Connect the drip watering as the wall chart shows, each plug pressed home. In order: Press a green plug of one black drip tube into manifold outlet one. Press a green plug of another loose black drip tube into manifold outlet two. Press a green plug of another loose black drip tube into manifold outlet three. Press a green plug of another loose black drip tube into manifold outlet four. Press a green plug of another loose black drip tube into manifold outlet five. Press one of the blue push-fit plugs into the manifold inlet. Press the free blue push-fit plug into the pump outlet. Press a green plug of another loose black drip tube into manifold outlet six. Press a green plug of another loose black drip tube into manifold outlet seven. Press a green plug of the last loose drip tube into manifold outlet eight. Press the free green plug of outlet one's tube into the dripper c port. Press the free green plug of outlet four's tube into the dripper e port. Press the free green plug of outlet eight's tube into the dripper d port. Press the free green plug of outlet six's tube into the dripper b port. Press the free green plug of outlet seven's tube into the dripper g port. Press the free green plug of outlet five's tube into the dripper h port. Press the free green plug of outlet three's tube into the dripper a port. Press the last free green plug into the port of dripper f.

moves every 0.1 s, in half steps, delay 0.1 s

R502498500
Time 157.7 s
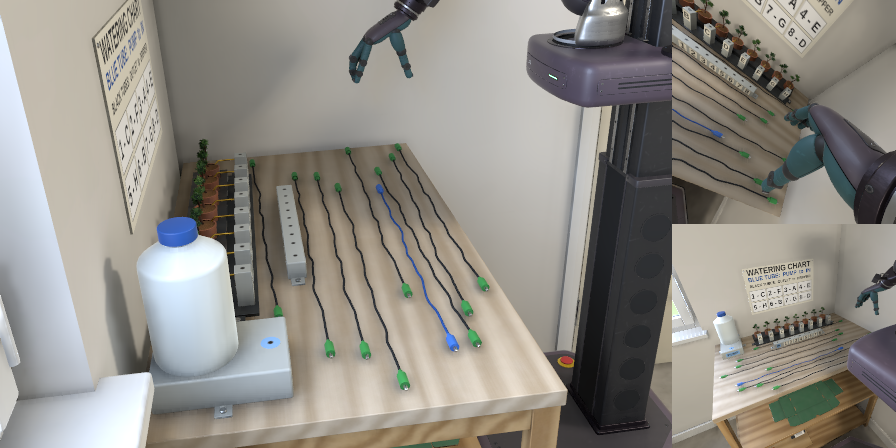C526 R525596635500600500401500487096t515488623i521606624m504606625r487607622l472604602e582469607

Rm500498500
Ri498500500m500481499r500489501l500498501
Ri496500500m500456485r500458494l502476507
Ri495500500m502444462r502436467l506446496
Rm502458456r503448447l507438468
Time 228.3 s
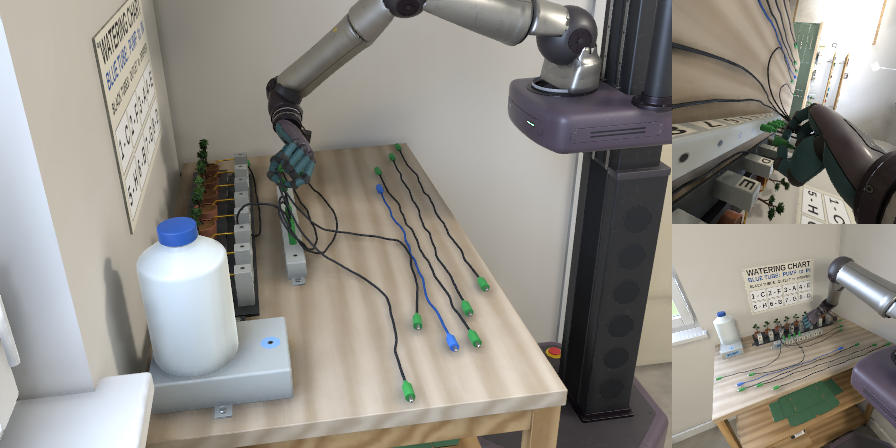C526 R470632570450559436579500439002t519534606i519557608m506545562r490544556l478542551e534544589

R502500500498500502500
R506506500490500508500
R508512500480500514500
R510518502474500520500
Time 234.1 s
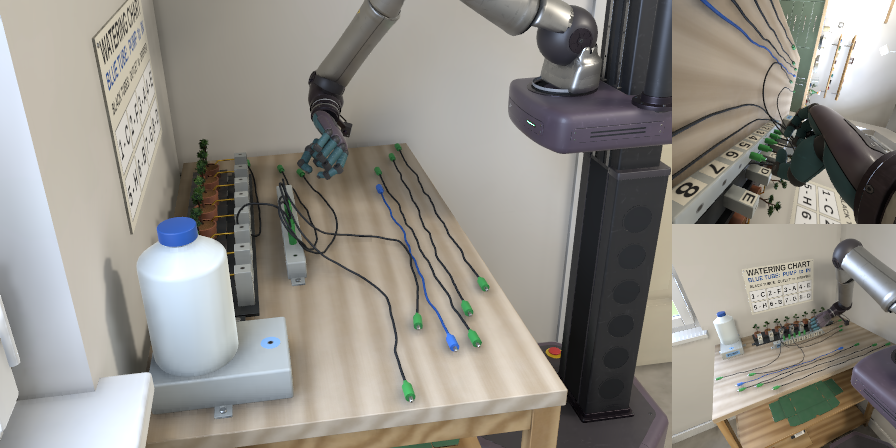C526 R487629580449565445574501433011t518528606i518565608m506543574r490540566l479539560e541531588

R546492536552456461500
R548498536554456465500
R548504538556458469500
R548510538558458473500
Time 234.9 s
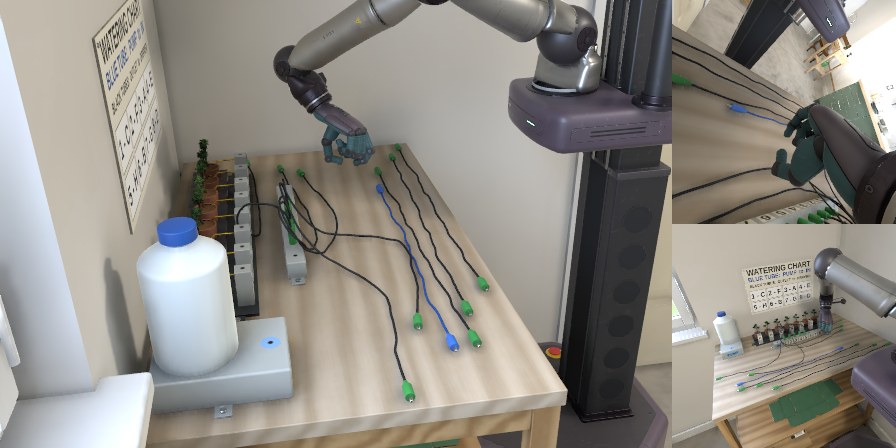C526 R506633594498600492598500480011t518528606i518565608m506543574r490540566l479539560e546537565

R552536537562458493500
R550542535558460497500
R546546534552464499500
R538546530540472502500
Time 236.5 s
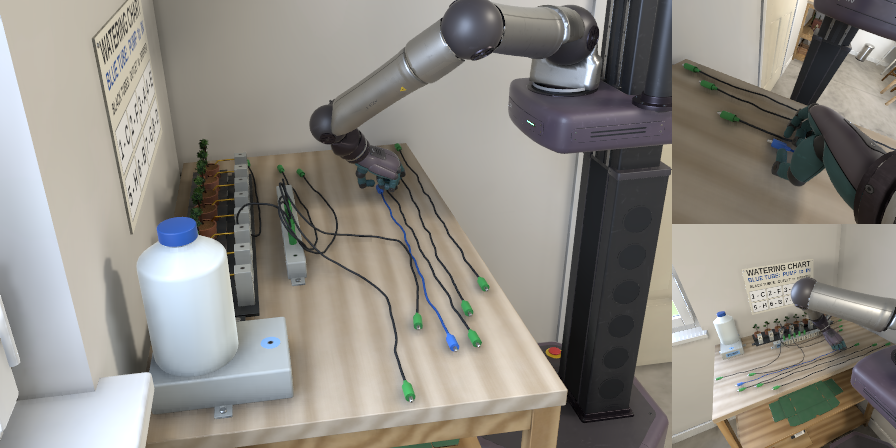C526 R521652608496592538599500513006t518532606i518562608m506543574r490540566l479539560e556555544

R504522502i501494499
R502514502t500501500i501494500
Rt500498500i500499500
Rt501508496i502491496m500500499r500500499l500500499
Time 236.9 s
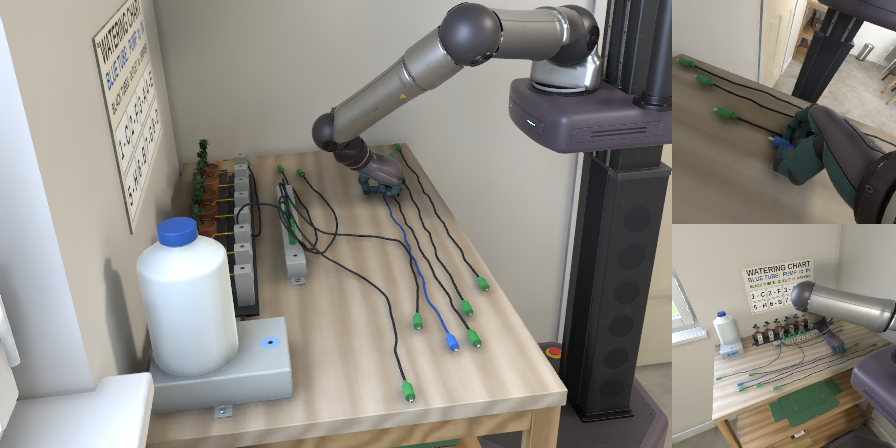C526 R522655608496592538599499513003t518533606i519558607m506543574r490540566l479539560e556557544

Rt502519490i503482489m500500497r500500497l501500497
R498506502t503525484i504477484
Ri504477484m500500497r500500497
Rt503524484m500500497r500500497l501500497
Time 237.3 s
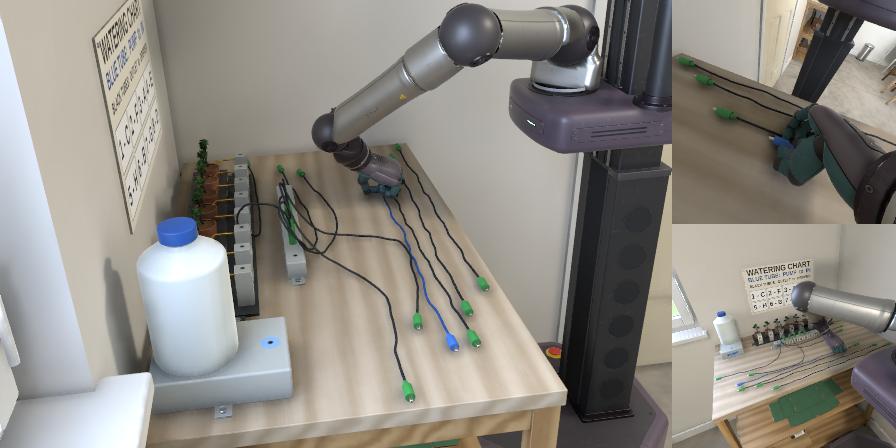C526 R522655608496592538599499513001t518535605i519558607m506543571r490540563l479539557e556557544

Rt503524484m500500497
Ri505476483m500500497r500500497
Rm500500497r500501497l500500498
hold
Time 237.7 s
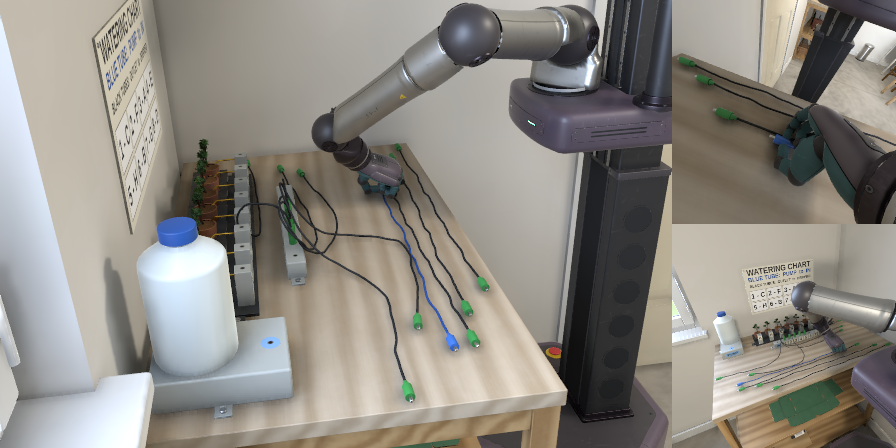C526 R522655608496592538599499513000t518536605i519558607m506544567r490540559l479539554e556557544

Rt503523484m500500497r500501498l500501498
hold
R498498500t503521486i505477485m500501498r499501498
R496480496t502519488i504479487m500501498l500501499
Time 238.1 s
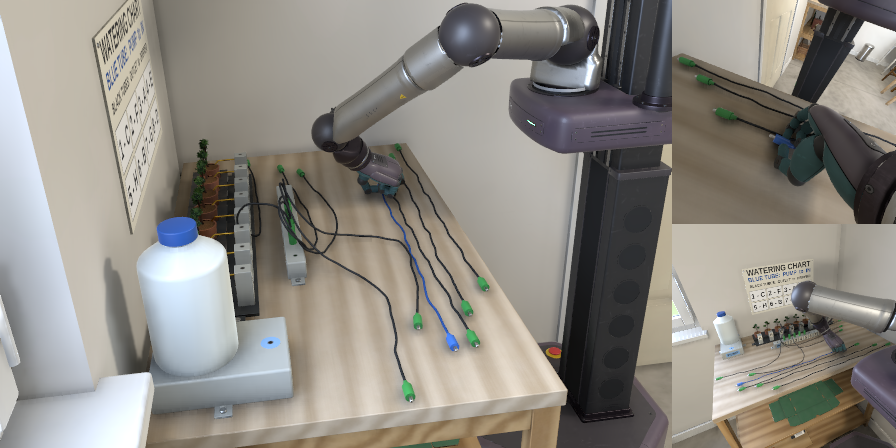C526 R521655608496592538599499513000t518536605i519558607m506544564r490541557l479540552e556557544

R492458482496504504500t502518489i504480488
R486434460488512508500t502517489i504481488m500501499r500501499
R479426442476520516500t501513493i503485492m500501499r500501499l500501499
R477434438462526528500t500509495i502489494m500501498r500501498
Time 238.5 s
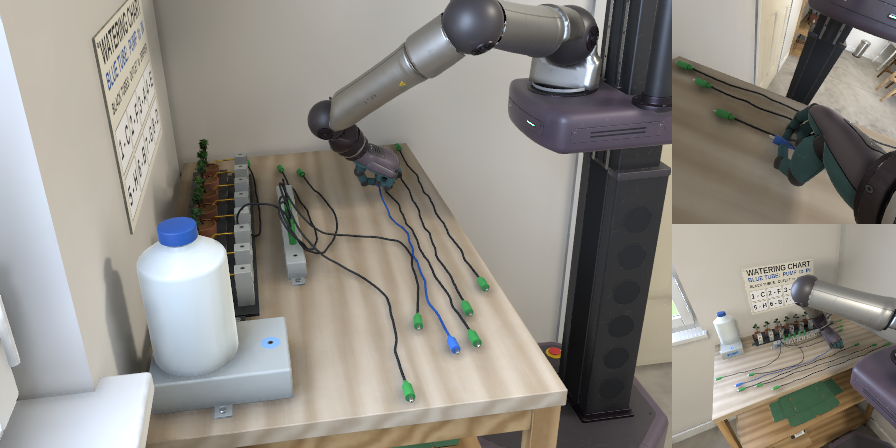C526 R519646601493594533600505507001t518536606i518558608m506545562r490542556l478541551e558548544

R481450442452528540500t500507496i502490495m500500499r500501499
R485462450448528549500i502491495
R486468452449528553500m500500501
R483470448449530551500t501510495i502490494
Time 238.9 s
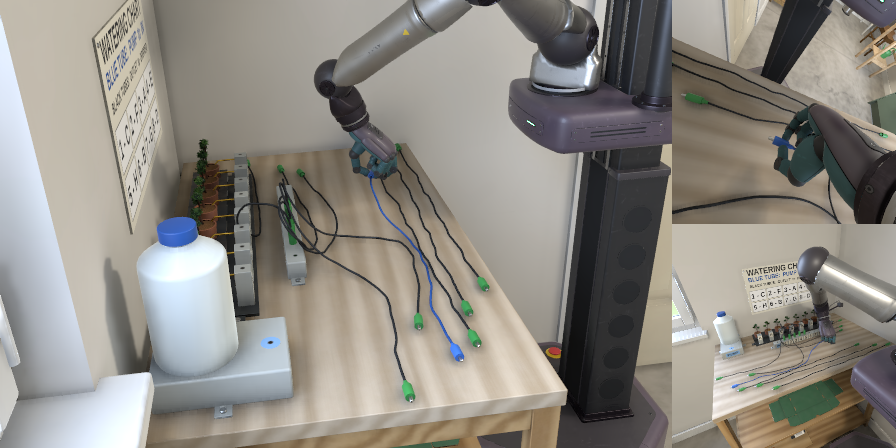C526 R514638591471595508594530485002t518535606i519557608m506545561r490543555l478542551e563529551

R481470442448534549500t501511495i502489494
R479472434448538547500t501512494i502487493
R477472428448540545500t502514492i502486491e524440546
R475474422448542543500t502516491i502484490e522452538
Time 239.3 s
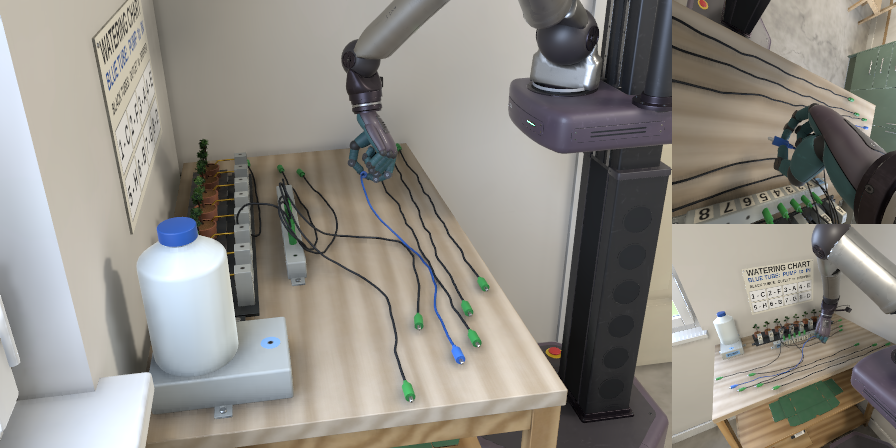C526 R509633578444582490576546453002t518534606i520557609m506546562r490543555l478542551e568515560

R471476414450544543500t502517490i501483489
R467478408452548540500i502483489
R461480398454552538500
R457484390456556534500e520512464
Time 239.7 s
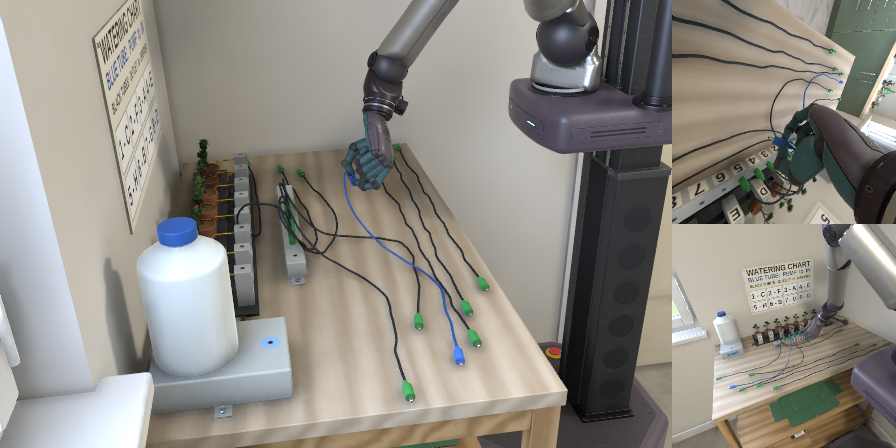C526 R502628562422561488546543422002t518535606i519557609m506546562r490543555l478542551e572510563

R451490384458560530500
R447496381460562524500
R445502385460564512500
R443508393460562500500
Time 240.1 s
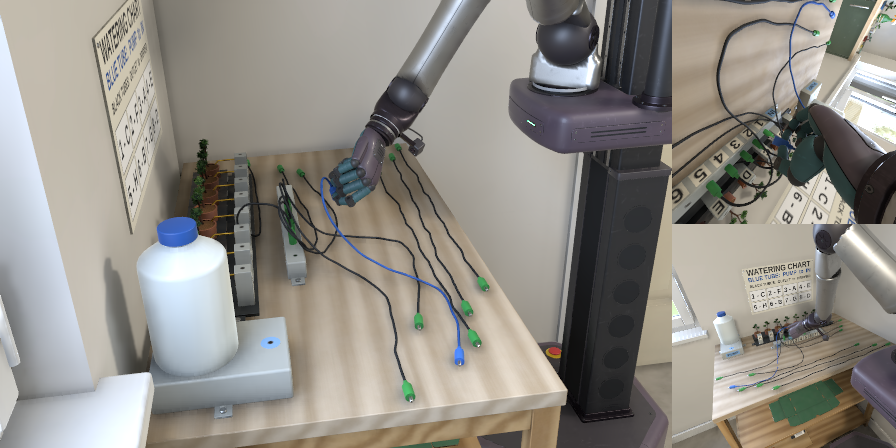C526 R492627542413548507507527404002t518535606i519557609m506546562r490543555l478542551e576516552

R445512407458558488500
R447516421460550484500
R451518438468540486500
R460518456480530494500
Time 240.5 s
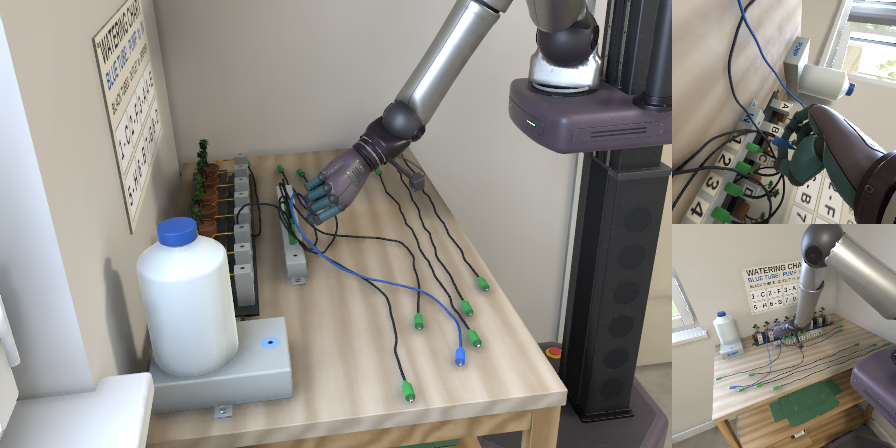C526 R482630529422558522476505403002t518535606i519557609m506546562r490543555l478542551e576522546

R470514470490522500500
R482508480496514504500
R490504490498508504500t503516491i503485490
R496502496t502512494i502489493
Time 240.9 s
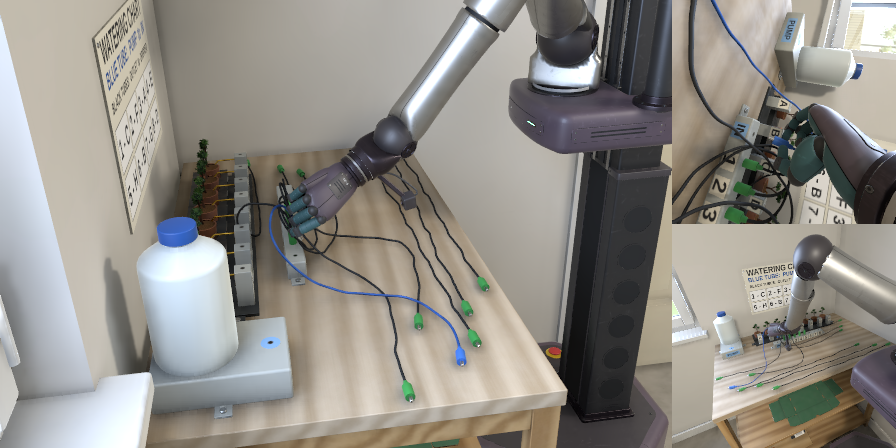C526 R478632524424559528466500406002t518535606i519557609m506546562r490543555l478542551e577528540

R496500502500502502500t501508496i501492495
Rt501508496
hold
hold
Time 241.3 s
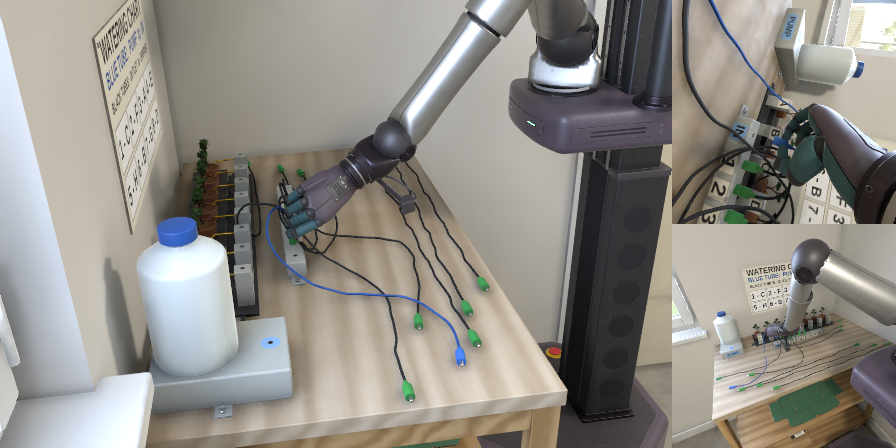C526 R477632524424559529465500406002t518534606i518557608m506546562r490543555l478542551e578529540

hold
hold
hold
hold
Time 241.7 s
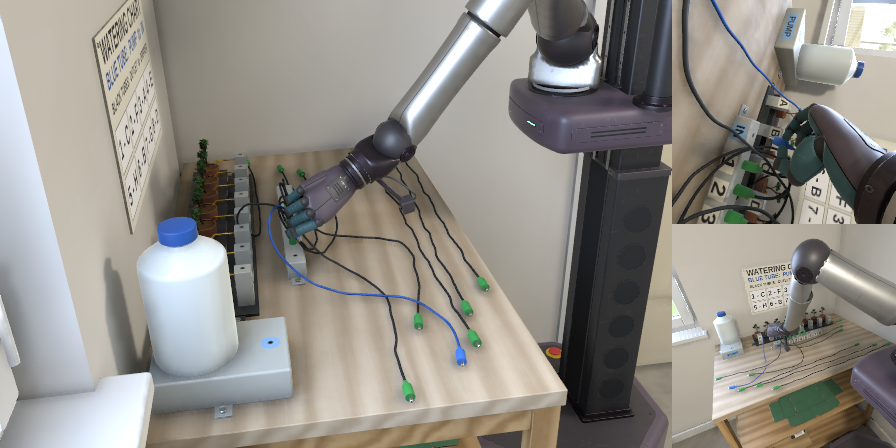C526 R477632524424559529465500406002t518534606i518557608m506546562r490543555l478542551e578529540

hold
R500502502504500510500
R500510502510500520500
R500516500514500530500
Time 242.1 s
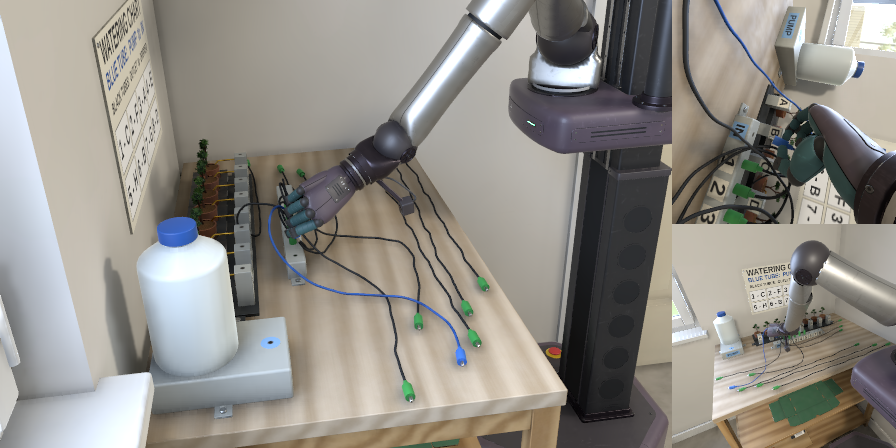C526 R477633525422554530465501406002t518534606i518557608m506546562r490543555l478542551e580533536

R500518500516500532500
R500520502514500530500t502509496i502491495
R500522502512500522500t501510495
R500520502506500514500
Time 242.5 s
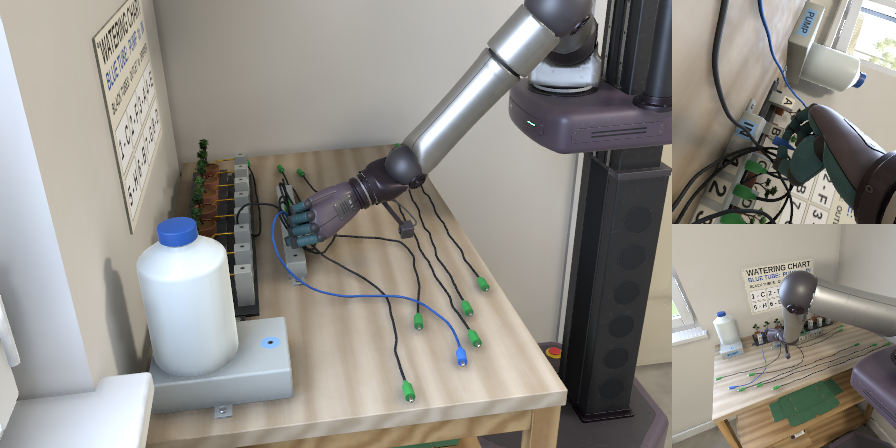C526 R476636525414537534464503407002t519534606i519557608m506546562r490543555l478542551e587547527

R500514502t500510495i502489494
R502508504
R502506504
R502506502
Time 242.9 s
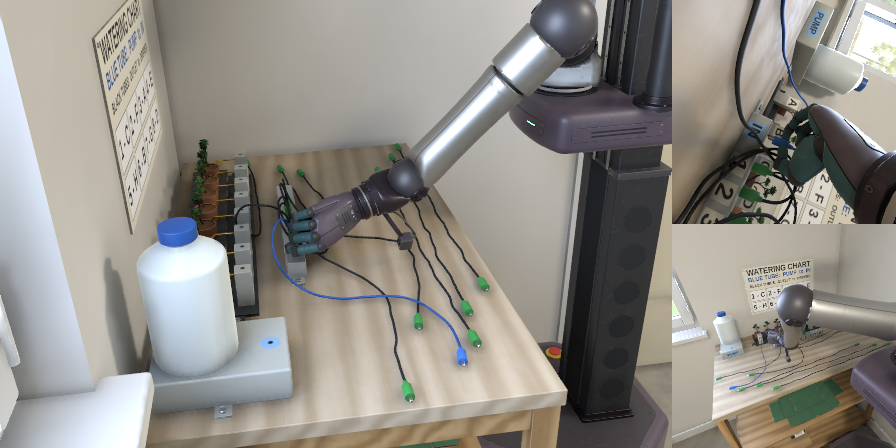C526 R476638525413534535464503407002t518534606i519557609m506546562r490543555l478542551e588551525

R502508502
R504510504
R504512508t501511494
R504510508t501513493i502487492
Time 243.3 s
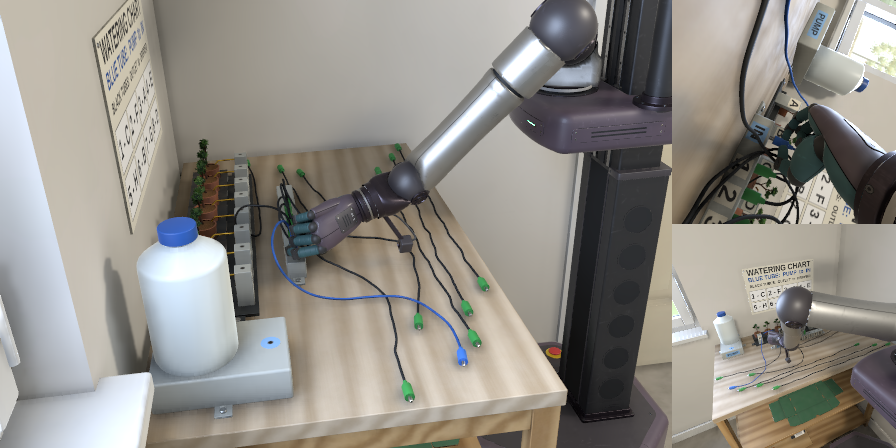C526 R476640524412534534465503407002t517535606i519557609m506546562r490543555l478542551e588552525

Rt502514493i502485491
Rt502516492i503484490
Rt503517490i504483488
Rt503517490
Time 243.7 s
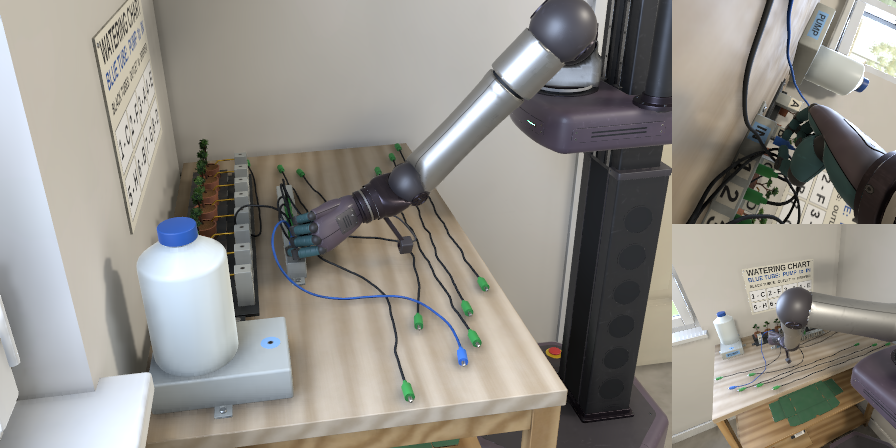C526 R476640525412534534465503407001t517535606i518557609m506546562r490543555l478542551e588552525

Ri504482488
R504506506t503520488i504480486r500500501
R504514508502504498500t504525483i506475481m500499501
R506520512500508496500t504526482i506475480
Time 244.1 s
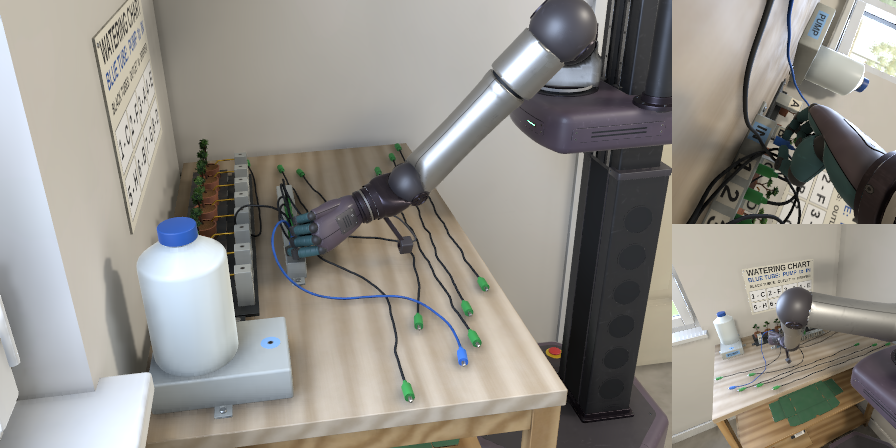C526 R476640525413534535464503407001t517535606i518557609m506545562r490543556l478542551e588553525

R506524514500518494500i506474479
R508528514500528494500
R508528514500534494500
R508528514502536496500t506525482
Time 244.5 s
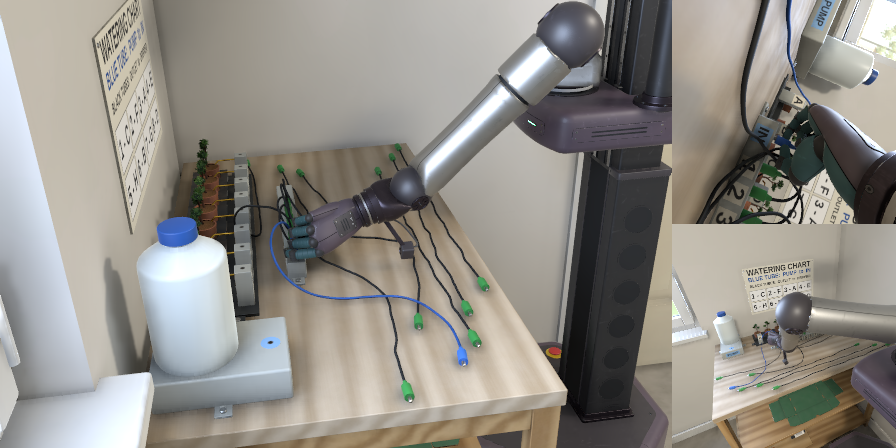C526 R477642525419536546452502412000t515537606i518559609m506545563r490543556l478542551e592557523

R508522512502536496500
R510524512502526496500
hold
R508524512502506496500
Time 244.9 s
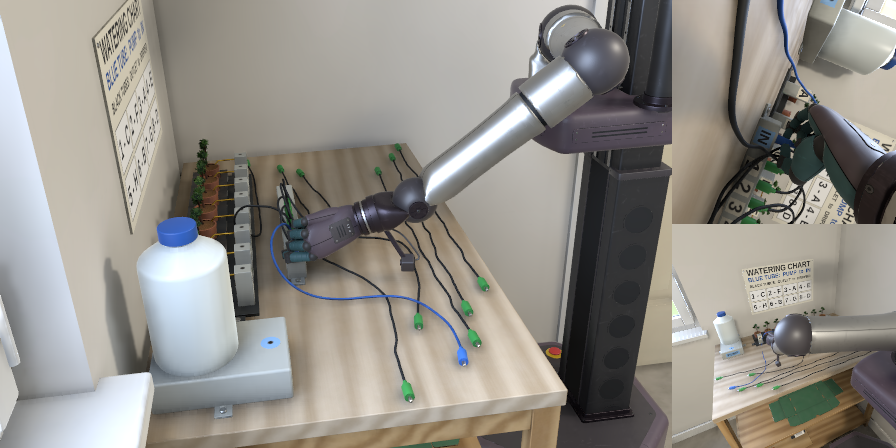C526 R477642526427537558438502421000t515538605i518560609m506545563r490543556l478542551e600565520

hold
hold
hold
R500504502
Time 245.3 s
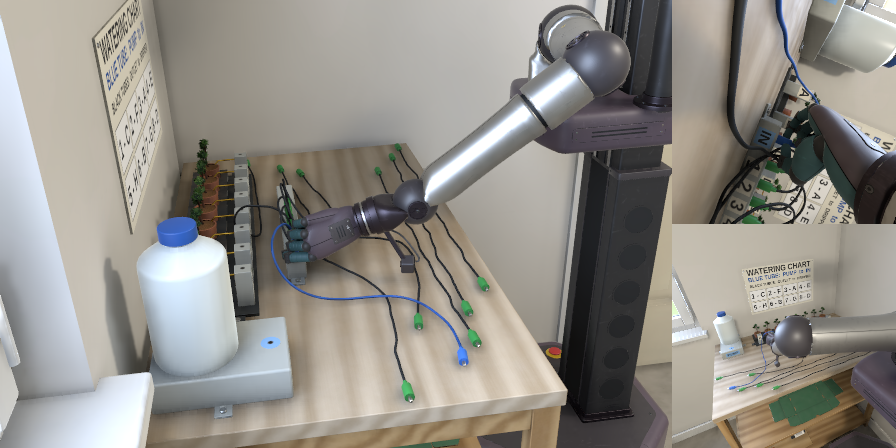C526 R477642526428537559438502422000t514539605i518560609m506545563r490543556l478542551e600565520

R494490492t506519487i506475483m500500501r500500501l500500501
R492486492t504507495i503488493m500499506r500498504l501498503
R494488494t502494500i500503498m500501508r500497509l501498505
R500490496t501492500i499508499m500499509l501498507
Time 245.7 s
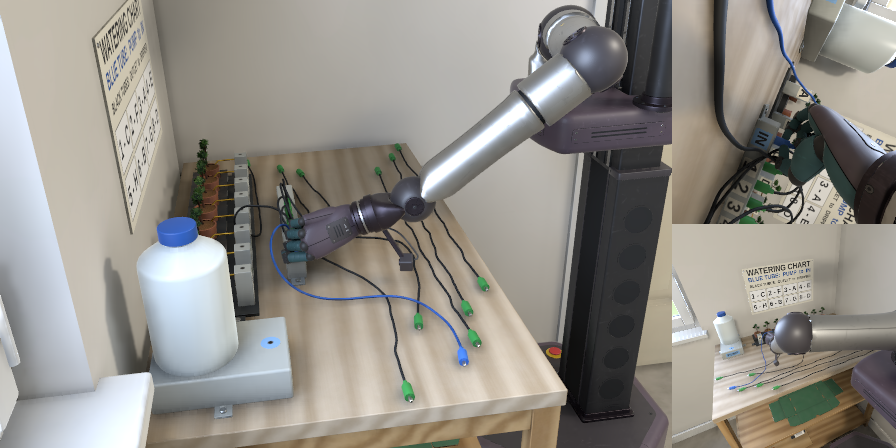C526 R476641525429538559437504422001t518534606i520558608m506544568r490541560l479540554e599563520

R506492494t500492501i498510500m500500506
R514494490i498506501r500500502
R524494486t500499500i499501500l500500502
R530488482
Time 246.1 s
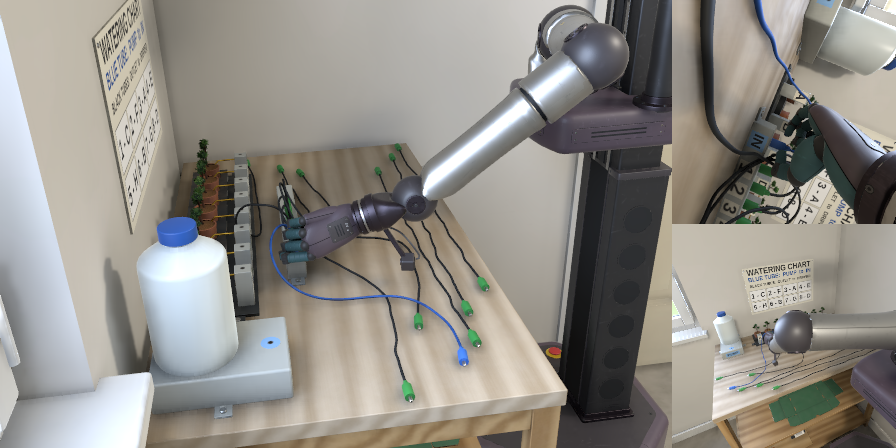C526 R478640523428537559438504422013t518527607i517566608m506544574r490540566l479539559e600562520

R532482480i500499500
R522482486t500501500
hold
hold
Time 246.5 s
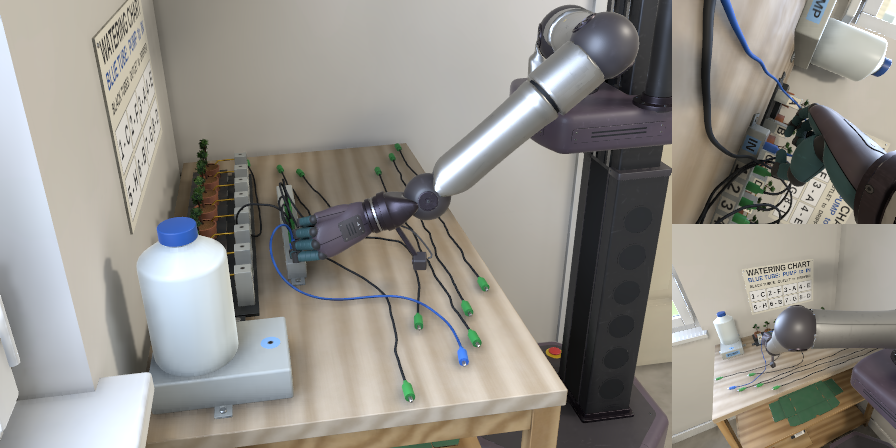C526 R482638520428537559438504422012t518528606i517566608m506544574r490540566l479539560e602558520

hold
R512478494498502498500
R526458482492506492500
R546446464480518480500
